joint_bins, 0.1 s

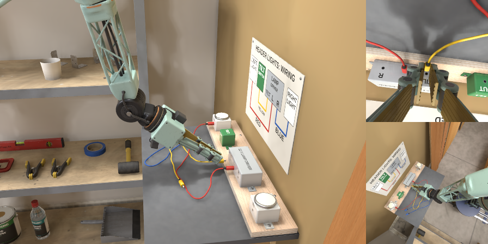R joints -30 56 111 37 -41 -10, 919 351 61, 79 -1 -61, 1 100 0, 10. Torso joints 221. Camera 694 -598 689, 11 88 -46, 99 -12 0

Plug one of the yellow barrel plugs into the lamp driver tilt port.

129 128 128 126 128 128 0 128
